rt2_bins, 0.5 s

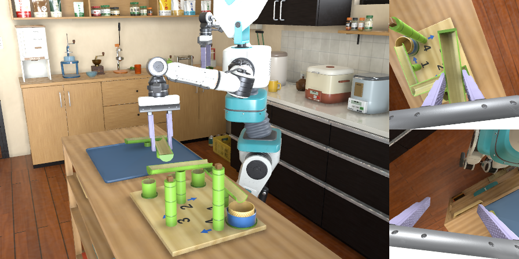R 299 -270 374, 0 0 -100, 0 100 0, 128. L 242 734 239, -7 14 -99, 90 43 -1, 43. Base. Camera -137 1858 656, 22 -93 -29, -97 -23 -1

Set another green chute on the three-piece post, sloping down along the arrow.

0 128 128 128 128 128 128 0 89 197 122 128 129 171 186 128 128 128
